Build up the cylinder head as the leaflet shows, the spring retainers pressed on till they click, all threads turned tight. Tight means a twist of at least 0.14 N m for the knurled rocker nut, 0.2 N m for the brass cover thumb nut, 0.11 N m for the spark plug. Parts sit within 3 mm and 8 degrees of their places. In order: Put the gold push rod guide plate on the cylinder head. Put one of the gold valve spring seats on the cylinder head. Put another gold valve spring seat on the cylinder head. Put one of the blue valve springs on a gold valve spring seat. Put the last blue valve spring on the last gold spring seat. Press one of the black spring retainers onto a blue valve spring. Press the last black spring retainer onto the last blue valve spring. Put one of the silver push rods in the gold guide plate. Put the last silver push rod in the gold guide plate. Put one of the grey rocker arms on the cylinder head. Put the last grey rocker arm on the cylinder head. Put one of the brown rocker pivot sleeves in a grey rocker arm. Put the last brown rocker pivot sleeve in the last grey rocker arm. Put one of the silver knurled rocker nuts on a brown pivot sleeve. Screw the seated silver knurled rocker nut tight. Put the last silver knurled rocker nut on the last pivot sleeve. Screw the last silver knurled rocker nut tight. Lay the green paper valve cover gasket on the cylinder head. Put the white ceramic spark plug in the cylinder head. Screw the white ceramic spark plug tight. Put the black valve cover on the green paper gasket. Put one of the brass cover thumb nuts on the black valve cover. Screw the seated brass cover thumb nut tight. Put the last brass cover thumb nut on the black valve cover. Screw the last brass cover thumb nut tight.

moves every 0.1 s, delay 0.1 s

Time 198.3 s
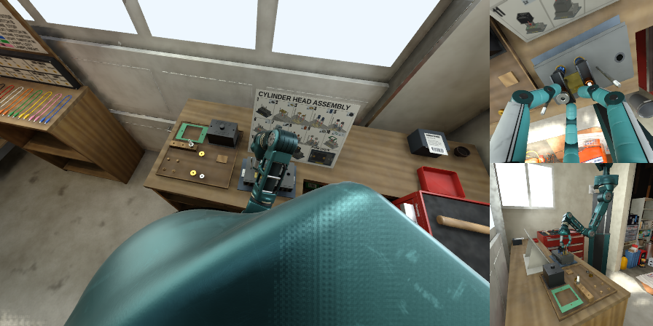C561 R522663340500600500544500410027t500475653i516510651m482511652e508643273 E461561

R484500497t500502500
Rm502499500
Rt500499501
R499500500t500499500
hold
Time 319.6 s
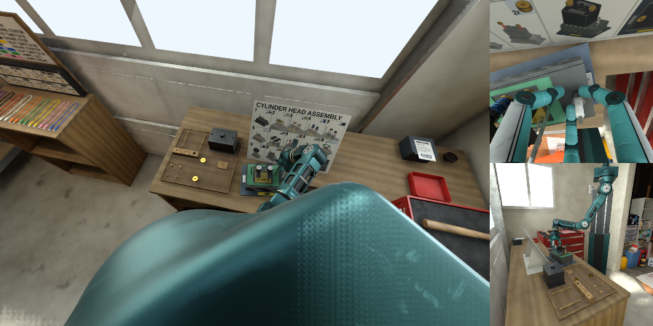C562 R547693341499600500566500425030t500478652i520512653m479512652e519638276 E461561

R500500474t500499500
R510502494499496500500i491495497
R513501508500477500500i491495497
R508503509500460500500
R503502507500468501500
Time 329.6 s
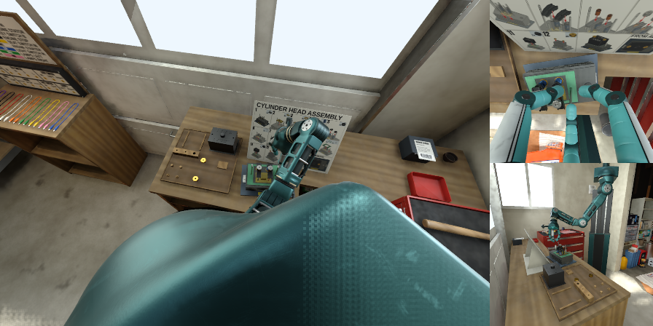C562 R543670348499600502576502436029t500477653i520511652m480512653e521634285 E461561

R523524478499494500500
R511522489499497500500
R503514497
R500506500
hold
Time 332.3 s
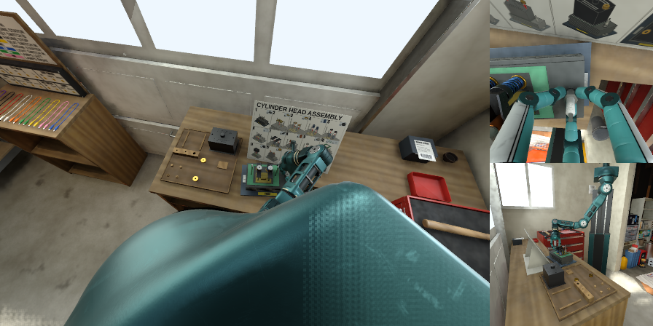C562 R552694340500600500581500441018t500480653i514508653m486508653e524636279 E461561

R500500500500518500500t500509496i492496495m507496495
R500501500500523500500t500510496i490494494m509495494
R500500500500524500500t500508497i492495496m507496496
R500500500500525500500t500508497i491494496m508495496
R501500500500525500500t500509496i490493494m509495495
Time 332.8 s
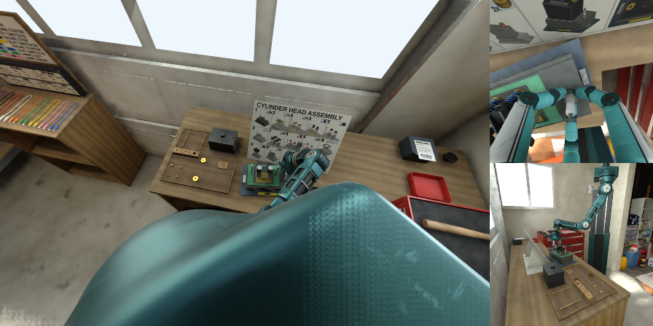C562 R552694340500600500557500418017t500481653i515508653m486508652e521639275 E461561

R501500500501524500500t500510495i488492493m510494494
R502500501501523500500i487492493m509494495
R503500502500515499500
R503500502500506499500t500511496i488492493m508495496
Ri488491493m508495496
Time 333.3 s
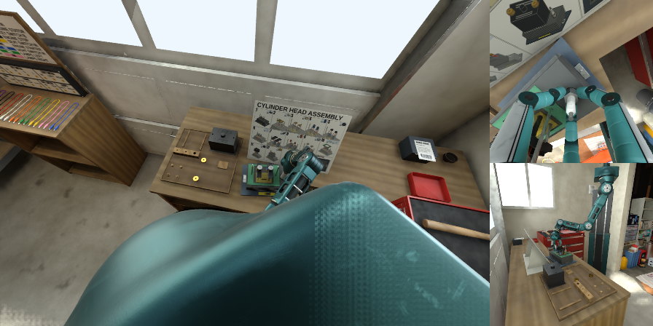C562 R552694339500600500526500403018t500481653i515509653m487507652e517642271 E461561

Ri488491493
Ri488491493
R503500501i488491493
Ri488491493
Ri488491493
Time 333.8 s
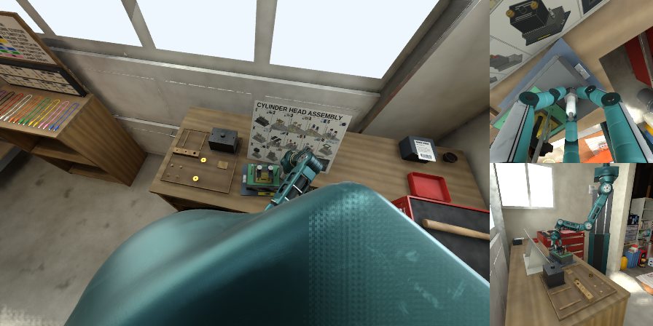C562 R552694340499600500525501403018t500481653i515509653m487507652e516642271 E461561

R501500500500500500500i488490493
Ri488490493
Ri488490493
Ri488490493m508495496
R500500500i488490493
Ri488490493
Ri488490493
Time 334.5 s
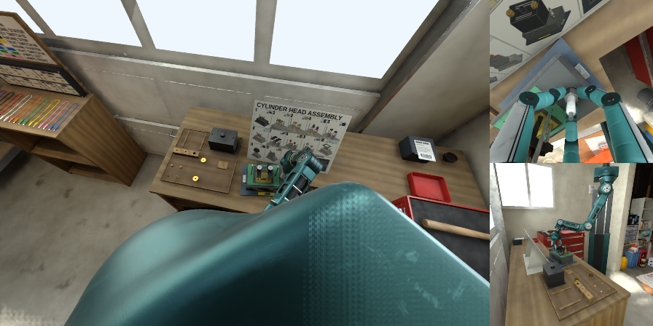C562 R551694339499600501525501403018t500481653i515509653m487507652e516643270 E461561

Ri488489493
Ri489490493m507496496
Rt500505498i494495497m503498498
Rt500499500i499500500m500500501
Ri501500500m499501500
Rt500498500i501501500m499501500
Rt500498500i502501500m498501500
Rt500497500i503502500m497502500
Rt500496500m496502500
Rt500498500i503502500
Rm499501500
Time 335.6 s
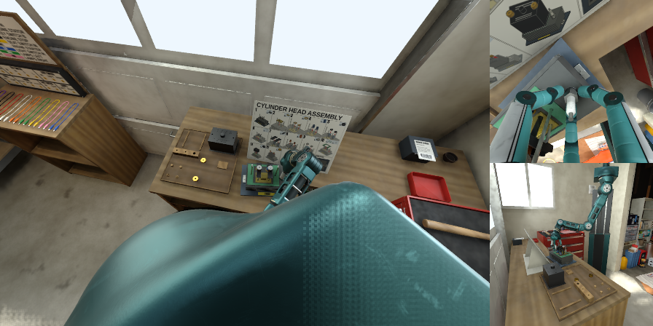C562 R551694339499600500525501403026t500476653i519511653m484509652e516643270 E461561

hold
R501492500
R502478500
R501463503t500501500m499501500
R497453505500499500500t500501499i499500499m498501500
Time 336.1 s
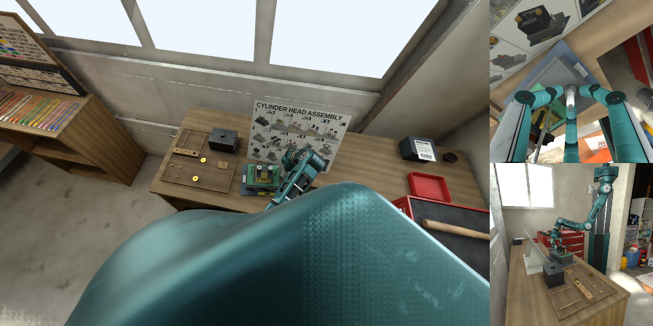C562 R552688339500600501525501403029t500476653i521512653m482510652e516642271 E461561

R489452512500497500500
R481458522500496500500
R470472531500495500500
R460487538501496500500
R453497540
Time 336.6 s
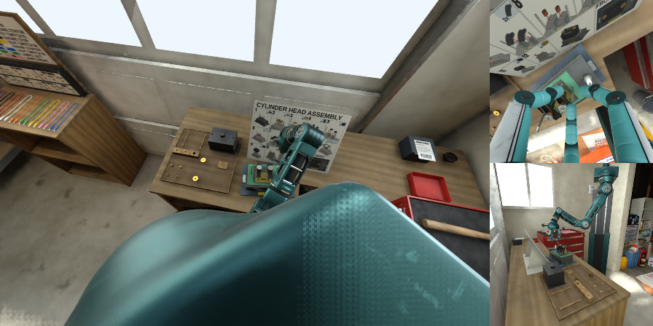C562 R542668350500600501531501405029t500477652i520511652m480511652e517638280 E461561

R449501539502500501500
R447504535502502501500t500501500
R446507532502503500500
R445509531502503500500
R445510531
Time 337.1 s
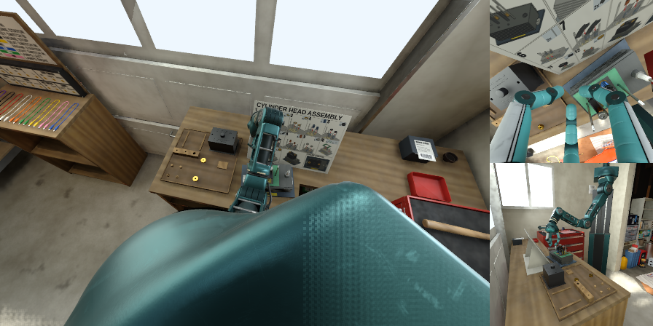C562 R515670370500600503529503404029t500477652i520511652m480511652e507635289 E461561

R446511532
R447513532502500500500
R448514532502499500500
R450514530502498500500
R458511526502498501500
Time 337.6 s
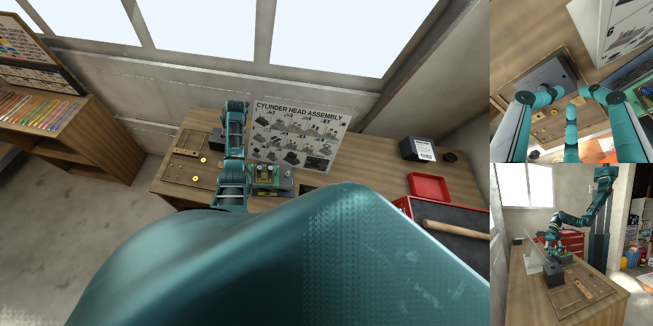C562 R487677386500600505529505404029t500478652i520511652m480511652e495629300 E461561

R469509519
R483505511501499500500
R493502504501499500500
R500500501
hold
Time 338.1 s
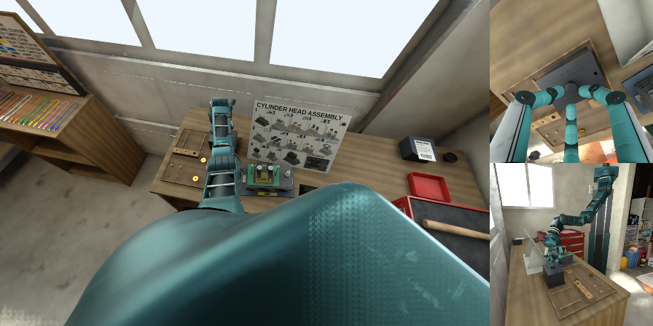C562 R475680393499600506531506405029t500478652i520511652m480511652e488621307 E461561

hold
hold
R500510501t500498500i501501500m499501500
R500519501500501500500
R500521500
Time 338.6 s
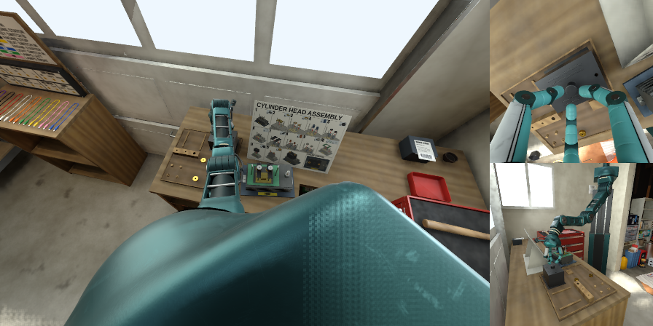C562 R475683394499600506531506405030t500477652i520512652m480512652e488621308 E461561

R500517500
R500511500
hold
hold
R500500500
hold
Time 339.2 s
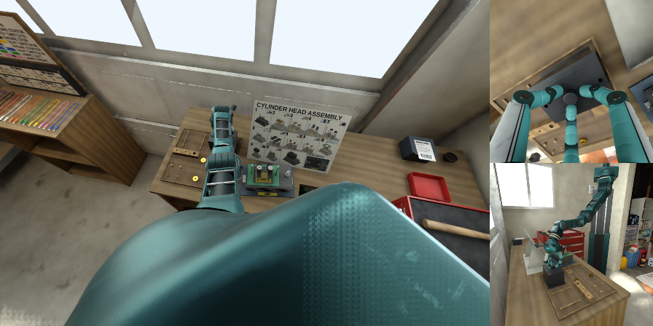C562 R475689394499600506530506405032t500476652i521512652m479512652e488619309 E461561

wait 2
Rt500505500i496498500m504498500
hold
Rt500505500i496498500m504498500
Rt500505500i496498500m504498500
Rt500501500i496498500m504498500
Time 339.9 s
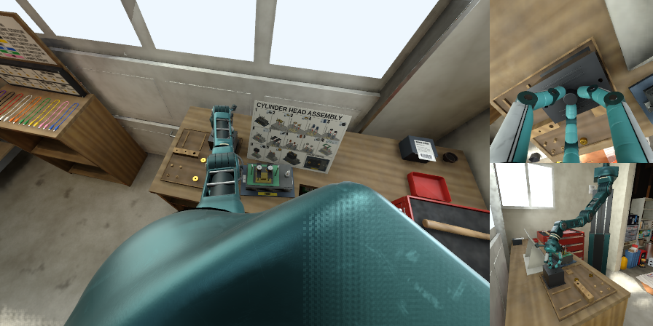C562 R475689394499600506530506405023t500480653i517510652m483510652e488619309 E461561

Ri496498500m501500500
Rt500499500i498499500
Rt500507498i494497497m507496497
Rt500512495i489494493m513492493
hold
Ri490494494
hold
R500492500
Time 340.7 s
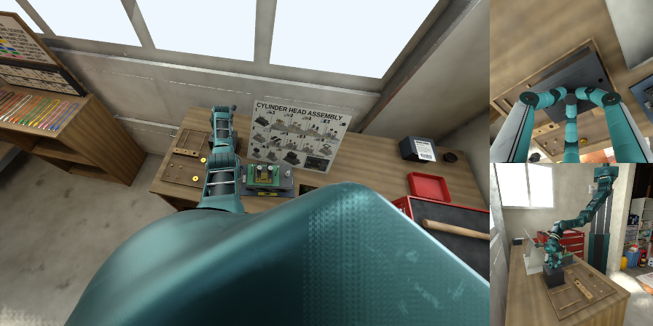C562 R475689394499600506530506405018t500482652i514508652m485509652e488619309 E461561

R500478499500499500500i490494495
R503461496500497500500i489494494m512492493
R508448488500496500500t500512494i488493493m514491492
R516445477500496500500t500513494i486492492m516490491
R525452466499496500500t500514494i485491492m516490491
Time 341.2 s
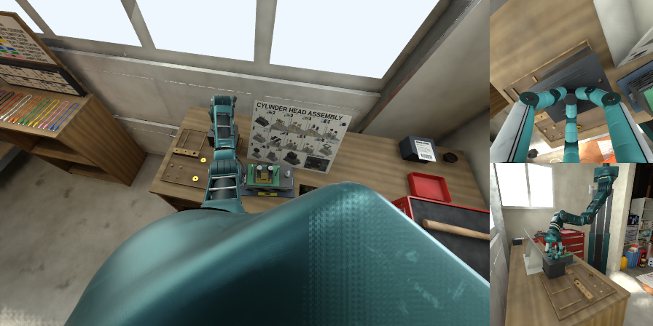C562 R477672390499600507534507406018t500482652i514508652m485509652e489623305 E461561

R534461460m516490491
R542468459m516490491
R547473461
R551475464
R551478464499499500500
